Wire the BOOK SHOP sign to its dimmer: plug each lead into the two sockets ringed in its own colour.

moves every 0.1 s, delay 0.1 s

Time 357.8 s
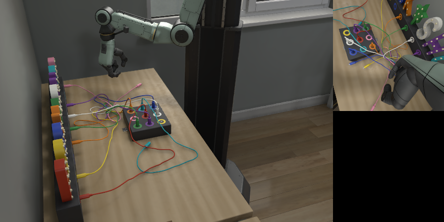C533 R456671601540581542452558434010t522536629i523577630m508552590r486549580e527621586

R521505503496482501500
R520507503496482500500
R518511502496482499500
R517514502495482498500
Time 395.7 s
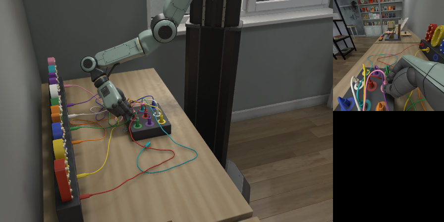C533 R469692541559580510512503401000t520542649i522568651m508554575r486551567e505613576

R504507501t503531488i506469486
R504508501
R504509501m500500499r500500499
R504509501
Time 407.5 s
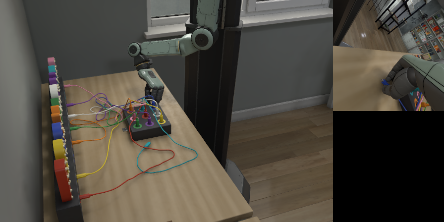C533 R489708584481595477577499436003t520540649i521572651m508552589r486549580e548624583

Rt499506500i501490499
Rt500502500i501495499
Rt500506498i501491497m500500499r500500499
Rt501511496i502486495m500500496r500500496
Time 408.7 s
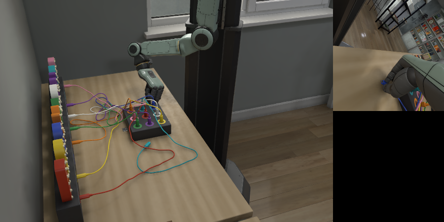C533 R489708585481595477577500436000t519543649i522568651m508553580r486550571e548624583

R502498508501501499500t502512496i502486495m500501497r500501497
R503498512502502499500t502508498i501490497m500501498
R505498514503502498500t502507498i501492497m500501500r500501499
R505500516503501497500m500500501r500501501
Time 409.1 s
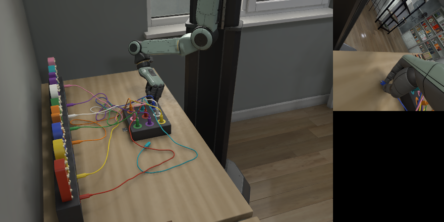C533 R490707589482596479576500435000t519544648i522566651m508554576r486551568e548624583

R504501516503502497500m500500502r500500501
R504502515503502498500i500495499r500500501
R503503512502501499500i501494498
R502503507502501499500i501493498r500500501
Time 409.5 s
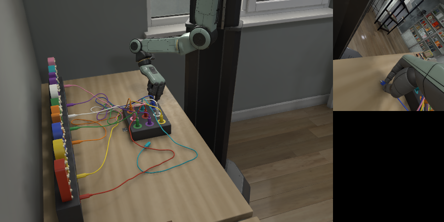C533 R492707595485597483574500433000t519544648i522566651m508554578r486551569e547624584

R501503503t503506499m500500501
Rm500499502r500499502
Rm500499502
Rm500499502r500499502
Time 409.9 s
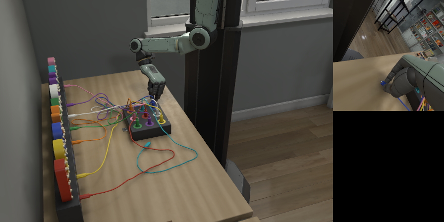C533 R492707597485598484574500432000t519544648i522566651m508553580r486550571e547624584

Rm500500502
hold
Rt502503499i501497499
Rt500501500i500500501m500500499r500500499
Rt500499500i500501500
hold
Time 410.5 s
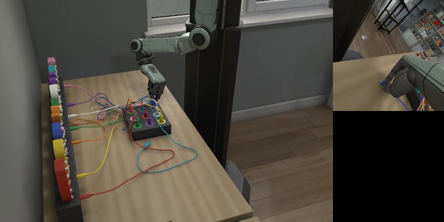C533 R492707597485598485574500432000t519544648i522567651m508553582r486550572e547624584

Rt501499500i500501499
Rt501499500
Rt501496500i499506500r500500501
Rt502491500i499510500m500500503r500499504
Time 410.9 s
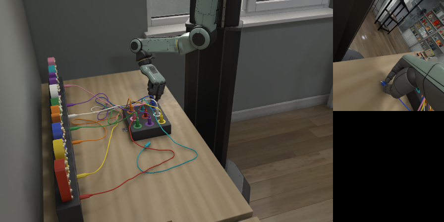C533 R492707597486598485574500432000t518542649i522568650m508553581r486550571e547624584

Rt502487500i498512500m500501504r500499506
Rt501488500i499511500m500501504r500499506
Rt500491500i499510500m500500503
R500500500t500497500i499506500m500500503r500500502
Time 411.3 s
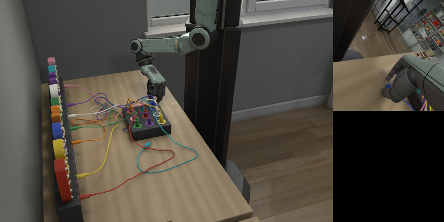C533 R493708597486598485574500432018t520529649i520580650m508553585r486548577e547624584

Rr500500501
Rm500500502r500500501
Rm500500502
hold
R500499500500500499500m500499501
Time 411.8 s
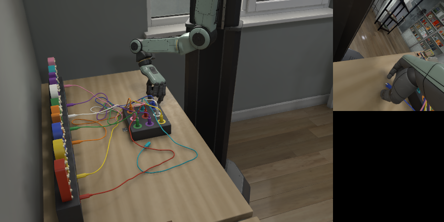C533 R493708597486598485574500432024t520526649i520586650m508553588r486548580e546624584

R500497499501500499500
R497495498504500497500
R494493497507500494500
R492493496508500492500
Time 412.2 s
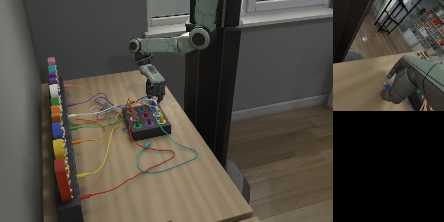C533 R492706597489599489574500432024t520526649i520586650m508552589r486548580e546624584

R491495495509500491500
R493498496507500493500
R497499498
hold
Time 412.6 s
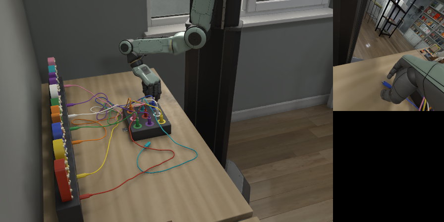C533 R489704595501600500574500432024t520526649i520586650m508552589r486548580e541624585

hold
hold
hold
Rt500496501i500505501
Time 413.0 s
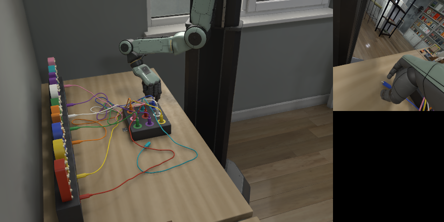C533 R489704595500600500574499432024t520526649i520586650m508552589r486548580e541624585

Rt499484502i499518501
Rt500472501i500527500
Rt500468498i500531497
Rt501476497i501521497
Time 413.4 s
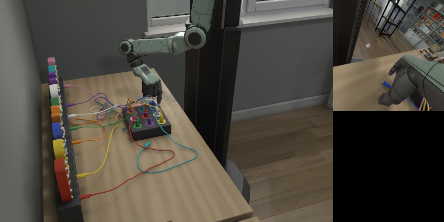C533 R489704595500600500574499432057t519505651i519609651m508552589r486548580e541624585

hold
hold
Rt500499500
R500500500501500500500t500501500i500499500
R499500499502500500500t500505501i500496501
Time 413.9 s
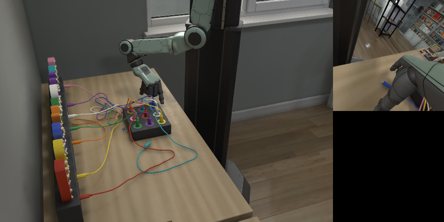C533 R489704595500600499574499432083t520487647i520625649m508552589r486548580e541624585

R498501498503500499500t500509501i500493501
R497501497504500499500t500511501i500491501
R497500497504501499500t500510500i500490500
R497500498504501499500i500490500
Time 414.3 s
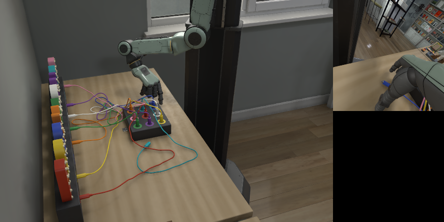C533 R489705595501600504574502432071t520494648i520617650m508552589r486548580e540624585

R497501498504500499500t500504498i500490500
R497501497504500499500t499503498i499490496
R498501497503500499500t500506500i500489491
R498501497503500499500t500508500i501490486
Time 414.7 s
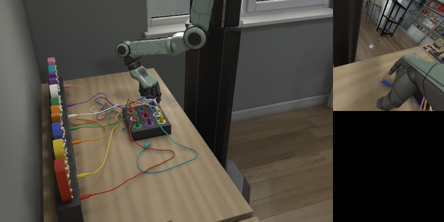C533 R487705594503599510573505432055t520503648i520603649m508552589r486548580e539624585

R498500498504500499500t500509496i502491485
R497500498504501499500t500511488i502491490
R497501497504501499500t502511481i502491495
R497501497504500499500t502509485i501490499
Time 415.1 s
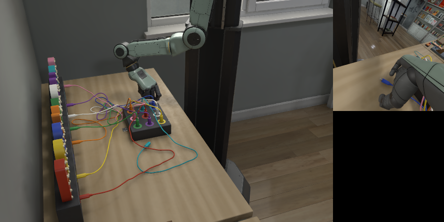C533 R486705593505599516573507432036t520515644i522589632m508552589r486548580e538624584

R497501497504500499500t502508492i501495500
R497501497504500499500t501509497i501495500
R497500498504500499500t500509499
R498500497503501499500
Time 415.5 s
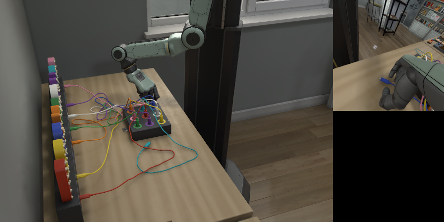C533 R485706592507597522573510433020t522527629i523580631m508552589r486548580e536623584

R498501497503501499500t500502500i500499500
R498501498504500499500t500501500
R497501498504500499500t500502500
R497501497504500499500t500500499i500498500
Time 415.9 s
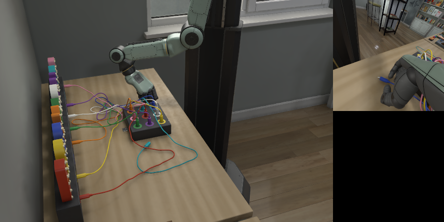C533 R484706591509596528573513433013t522533629i524577630m508552589r486548580e535623584

R498500497503500499500t500503499i500495499m500500498r500500498
Rt500501500i499500500m500500501r500500501
R500500500501500500500t500501501i500502501r500500501
Ri500503501r500500501
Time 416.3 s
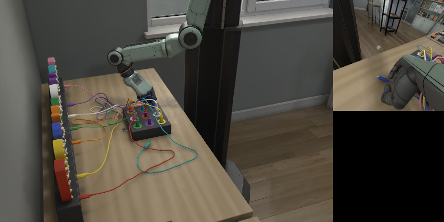C533 R483706590510594532573515433009t522535628i524575630m508552588r486548579e533623583

R500500500i500501500
R500500500
R504501501499500498500
R508503502498499496500
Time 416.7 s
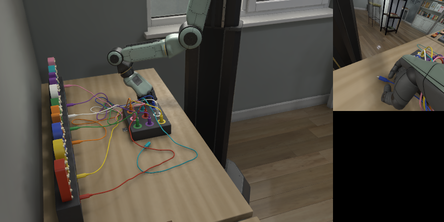C533 R483706591510594532573515433010t522535629i524577631m508552590r486548580e533623583

R510506502497498495500
R510509502497498494500
R506511501497498494500
R503511501497498495500
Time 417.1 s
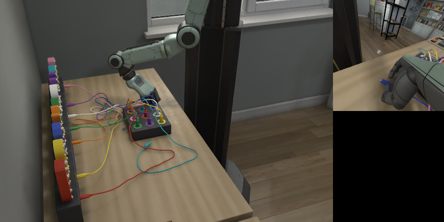C533 R488709591517594529576506435010t522535629i524577631m508552590r486548580e531622584

R501509500498499496500
R500507500499499497500
R500506500499499499500
R500505500
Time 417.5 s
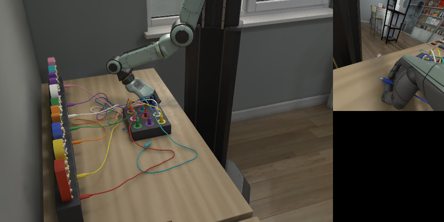C533 R488713591522594526577500436010t522535629i524577631m508552590r486548580e525621584

hold
hold
R500501500497503503500t499500501
R500501501494505506500
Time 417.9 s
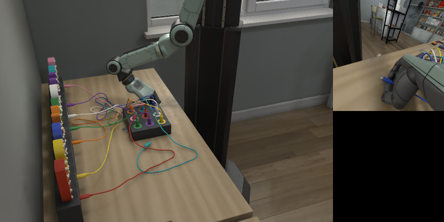C533 R488714591521594525577500436010t523536628i524577630m508552590r486548580e524621584

R500499502492507508500
R500498502491508510500
R499498502491509510500
R499498502491509510500
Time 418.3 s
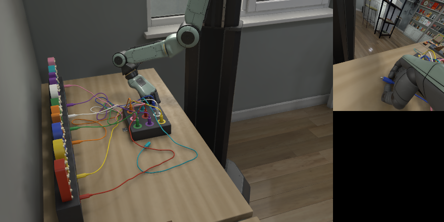C533 R487713591510599512569501428010t522536629i524577630m508552590r486548580e532623586

R499497501490509510500
R499497501491508510500
R499498502492507509500
R500499501494505507500
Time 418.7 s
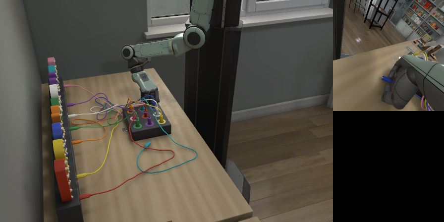C533 R486712591496600497559500419010t522536629i524577630m508552590r486548580e540624586

R500500500497503504500
R500500500
hold
hold
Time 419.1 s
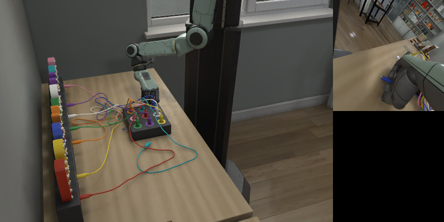C533 R486712591491599493556500417010t522536629i524577630m508552590r486548580e543624585

hold
hold
Rt500501500i500498500
Rt500504500i500495500
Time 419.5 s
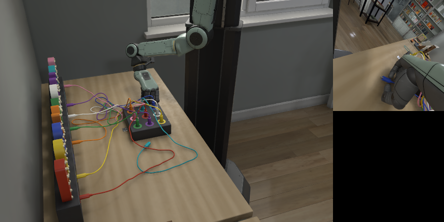C533 R486712592491599494556500417010t522536629i524577630m508552590r486548580e543624585

Ri500499500
Rt500503500i500501500
Rt500502500
hold
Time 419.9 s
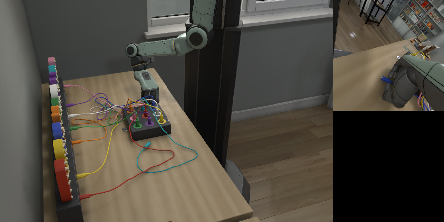C533 R486712592491599494556500417005t522540629i524576631m508552590r486548580e543624585

Rt500503500i500501500
Rt500504500
hold
Rt500503500
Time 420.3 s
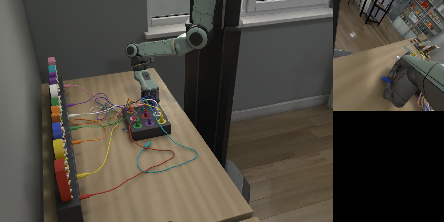C533 R486712592491599494556500417002t522543629i524577631m508552590r486548580e543624585

Rt500502500
Rt500502500
Rt500503500
hold
Rt500503500
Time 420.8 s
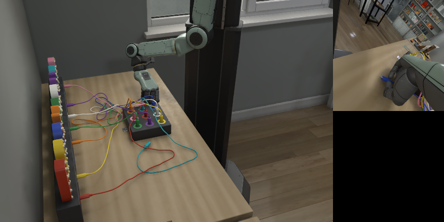C533 R486712592491599494556500417000t522547629i524577631m508552590r486548580e543624585

Rt500503500
Rt500502497i500495498m500500498r500500499
Rt501508494i502489495m500500496r500500496
Rt501509494i502488495
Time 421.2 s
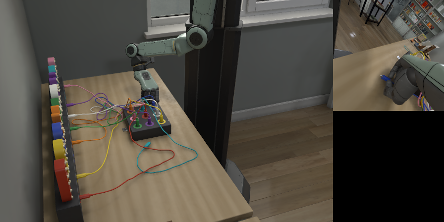C533 R486712592491599494556500417000t522549628i524576630m508552589r486548579e543624585

Rt502509495i502491496m500500496r500500496
Ri502490496m500500496r500500497
R500498500t502510494i502489495m500500496r500500497
R500495500m500500496r500501497
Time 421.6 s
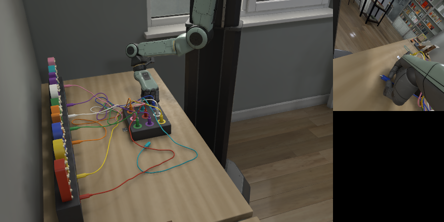C533 R486712592491599494556500417000t523548628i524575630m508552583r486548574e543624585

R500493500t501511494m500500496r500501497
R500491500i502488494m500500496r500501497
R501488499t501512493m500500496r500501497
R501485498501501500500m500501497r500501497
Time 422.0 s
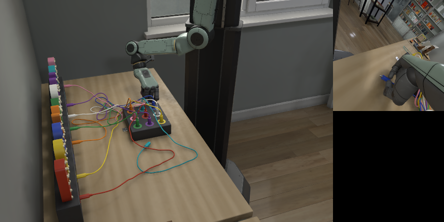C533 R486708592491599494556500417000t522548629i524575630m508552578r486550570e544624585

R500484498503503500500t502513493i503487494r500501498
R498485499504506499500m500501499r500502498
R496486500506509497500t502514492i502486493r500501499
R494486500508511497500t502515491i502485492
